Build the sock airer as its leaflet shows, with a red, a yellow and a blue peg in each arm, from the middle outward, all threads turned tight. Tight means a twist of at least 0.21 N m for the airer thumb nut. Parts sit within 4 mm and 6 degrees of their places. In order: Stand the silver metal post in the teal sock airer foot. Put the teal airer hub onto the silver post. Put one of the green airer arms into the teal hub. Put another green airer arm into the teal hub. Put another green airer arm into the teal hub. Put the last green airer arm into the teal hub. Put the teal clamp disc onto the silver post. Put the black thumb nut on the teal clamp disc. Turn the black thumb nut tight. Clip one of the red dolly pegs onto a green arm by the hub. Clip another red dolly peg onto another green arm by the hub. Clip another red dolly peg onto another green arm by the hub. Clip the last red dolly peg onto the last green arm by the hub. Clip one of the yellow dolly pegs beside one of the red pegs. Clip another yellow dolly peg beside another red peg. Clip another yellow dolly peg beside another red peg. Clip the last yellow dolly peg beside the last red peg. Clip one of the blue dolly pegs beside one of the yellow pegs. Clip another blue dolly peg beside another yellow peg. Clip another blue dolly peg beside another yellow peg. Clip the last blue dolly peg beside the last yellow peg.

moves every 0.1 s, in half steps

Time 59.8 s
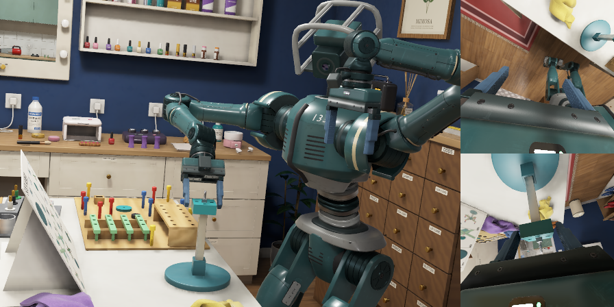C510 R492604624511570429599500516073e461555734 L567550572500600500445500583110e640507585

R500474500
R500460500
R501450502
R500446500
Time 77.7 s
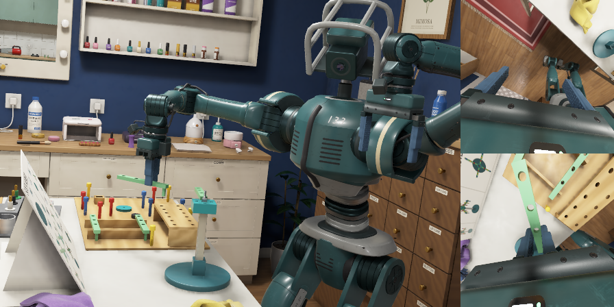C510 R453603664500600498539502592017e467548738 L584550558500600500435500576110e656506579

R553460429498422501500e482472440
R552462427499422503500
R552464427499424503500
R552466427496424502500
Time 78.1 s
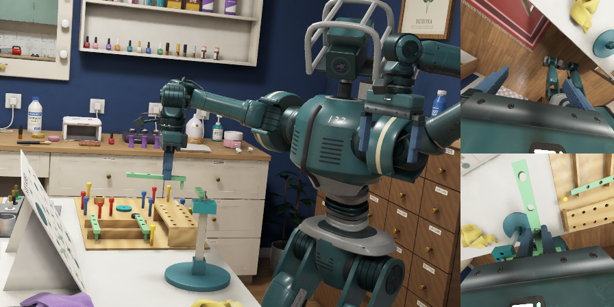C510 R465594649500600497480503598017e463543723 L584550558500600500435500576110e656506579

R552466427496422502500
R551470430497422504500e498478424
R552470427497422504500
R552472427497422504500
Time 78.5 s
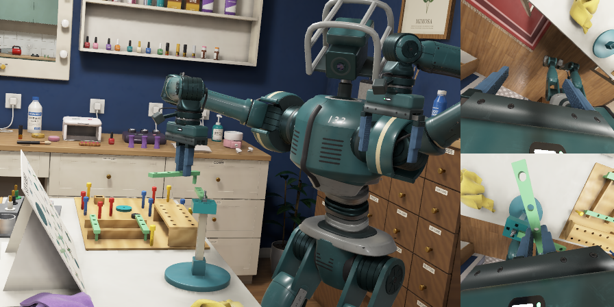C510 R478586631500600495423503564017e463538707 L584550558500600500435500576110e656506579

R552476427497422504500
R551482430497424504500
R548492436497430504500
R539504445497442504500
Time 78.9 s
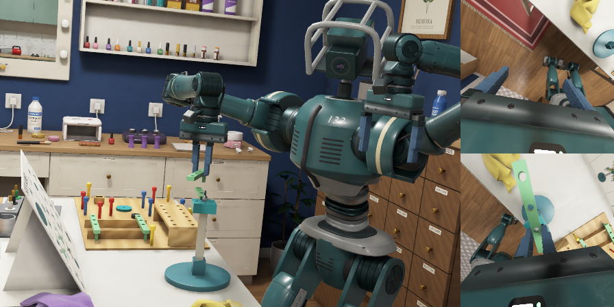C510 R489582615501600495401502512017e465537689 L584550558500600500435500576110e656506579

R530520459497456504500e512506458
R521532471499468503500e507510471
R509534484498482501500e501516486
R503528494e500510496
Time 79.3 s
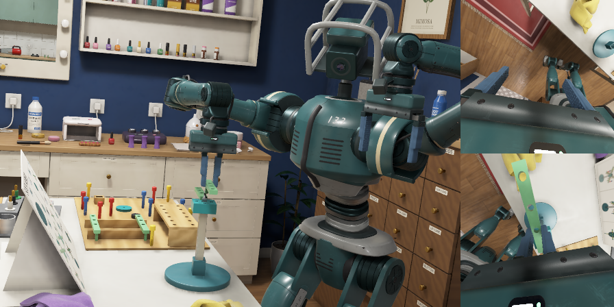C510 R494588608501600494401500486017e467540682 L584550558500600500435500576110e656506579

R500516500e498508501
R500504500500500500500e498506501
R500500500
hold
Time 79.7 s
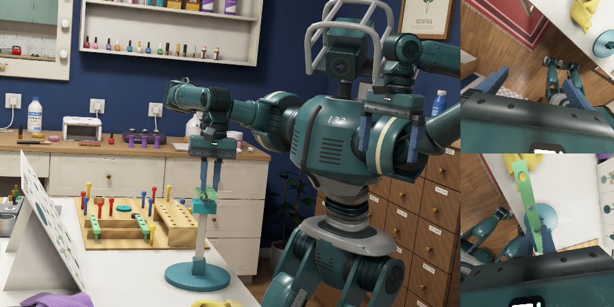C510 R494590608501600494401500486017e467541682 L584550558500600500435500576110e656506579

hold
R500504500502500499500
R498508501
R497510499504500498500
R497510499
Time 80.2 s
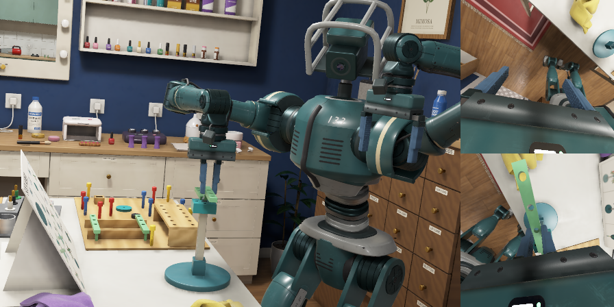C510 R494591608502600495401501485017e467542681 L584550558500600500435500576110e656506579

R500510500
R500510500
R500510500
R500510500
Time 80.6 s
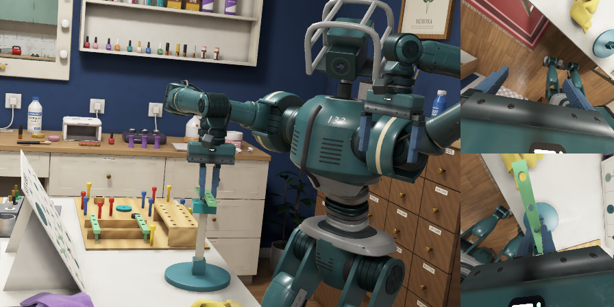C510 R494594608502600496401501485017e467543681 L584550558500600500435500576110e656506579

R500512500
R500512500
R500510500
R500510500
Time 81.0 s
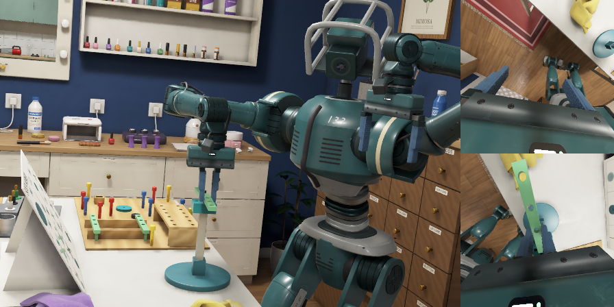C510 R494596608502600496401501485017e467544681 L584550558500600500435500576110e656506579

R500510500
R500510500
R500510500
R500510500
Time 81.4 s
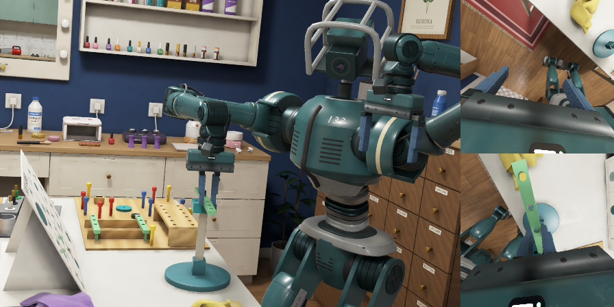C510 R494598608502600496401501485017e467545681 L584550558500600500435500576110e656506579

hold
hold
hold
hold
R500500500500500500515
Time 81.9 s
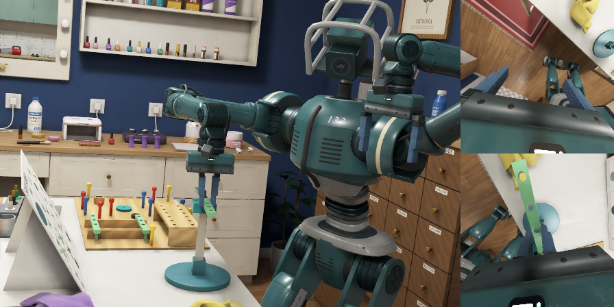C510 R494599608502600496401501485017e467545681 L584550558500600500435500576110e656506579

hold
hold
hold
hold
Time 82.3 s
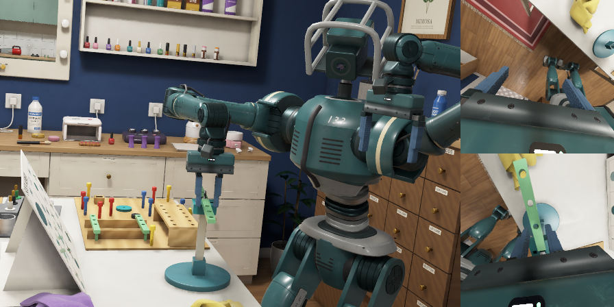C510 R494599608502600496401501485032e467545681 L584550558500600500435500576110e656506579

hold
hold
hold
hold
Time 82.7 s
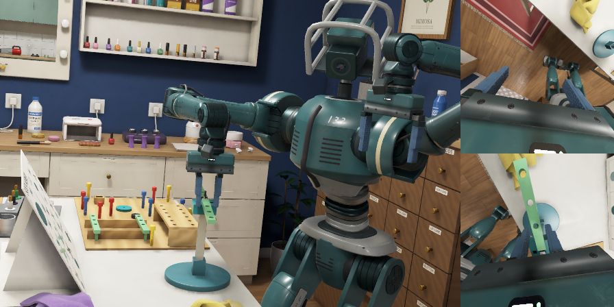C510 R494599608502600496401501485032e467545681 L584550558500600500435500576110e656506579

R500484500
R500466500
R494452506500506500500
R484450513502516499500
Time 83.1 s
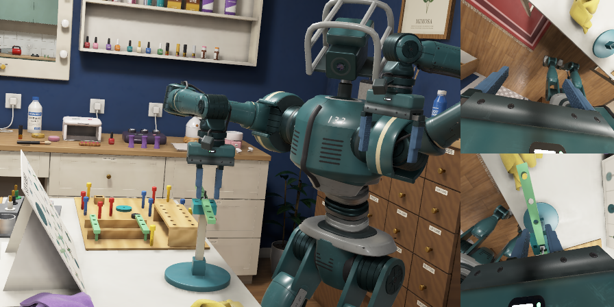C510 R493593609502600496401501487032e467542682 L584551558500600500435500576110e656506579

R469462528501532497500
R456480541502548499500e489484547
R442498553504562498500e485492562
R433510561503572496500e485504569
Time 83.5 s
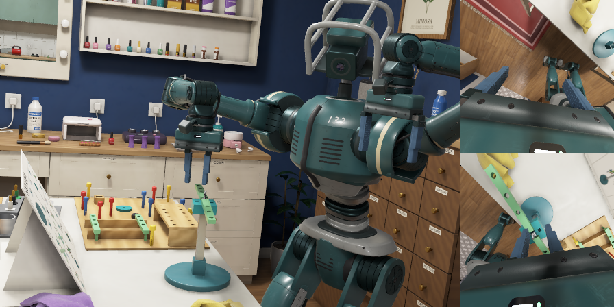C510 R484588617502600497403502522032e464539692 L584551558500600500435500576110e656506579

R430520564503576496500e486512575
R428528565504576498500e490512571
R428530565504576498500e495512571
R428530565502576499500
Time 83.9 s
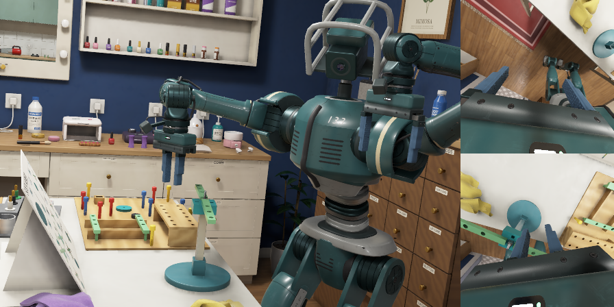C510 R468593631502600497431503572032e462542708 L584551558500600500435500576110e656506579

R428530565502578499500
R428530565502578499500
R428530565502576499500
R426530566504578498500
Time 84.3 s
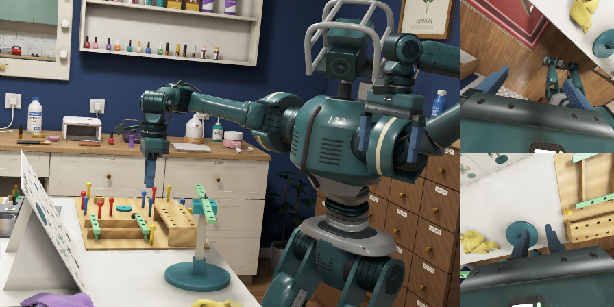C510 R452600646501600498484502599032e463546721 L584550558500600500435500576110e656506579

R428530565502578499500
R430530564502576499500e509506538
R430530564502574499500
R428530565503576501500
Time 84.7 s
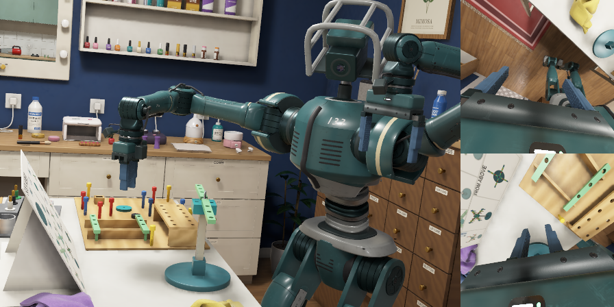C510 R436606660501600499542501591032e464548730 L584551558500600500435500576110e655506579

R428536565503578501500
R430540564500576500500
R433554561500572500500
R439566555503566501500
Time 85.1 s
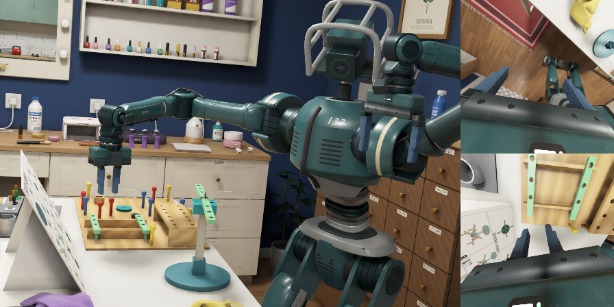C510 R421616674501600499585499553032e465552734 L584550558500600500435500576110e655506579

R457570539501546502500
R474566523501526502500
R488550511501512502500
R496532502
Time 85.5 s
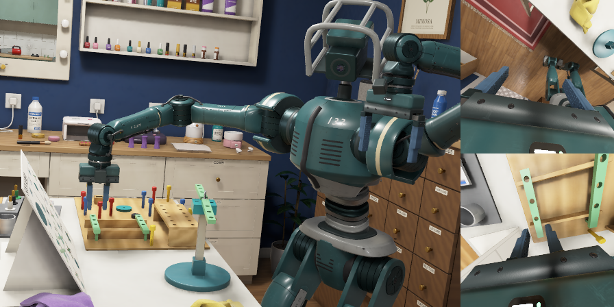C510 R414629680501600500595499531032e465557733 L584550558500600500435500576110e655506579

R501516497
hold
hold
hold
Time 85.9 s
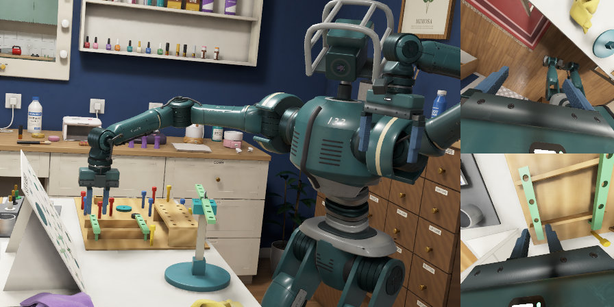C510 R414632680500600500595500530032e465558732 L584550558500600500435500576110e655506579

R499514503
R499528503
R499538503e497506490
R500540500
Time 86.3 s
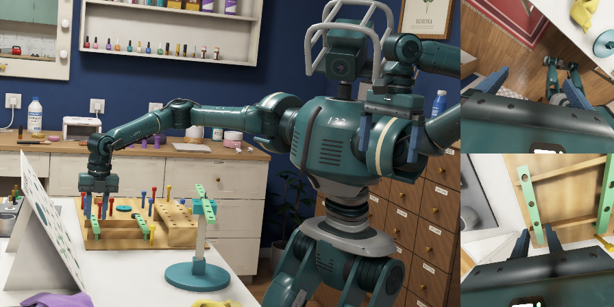C510 R414637681500600501595500530032e464559731 L584550558500600500435500576110e655506579

R500534500
R501526502
R500512500
hold
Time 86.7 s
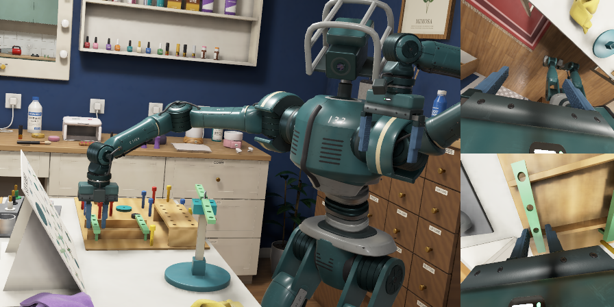C510 R414643681500600500595500530032e464561730 L584551558500600500435500576110e656506579

hold
R498500501500500500468
hold
hold
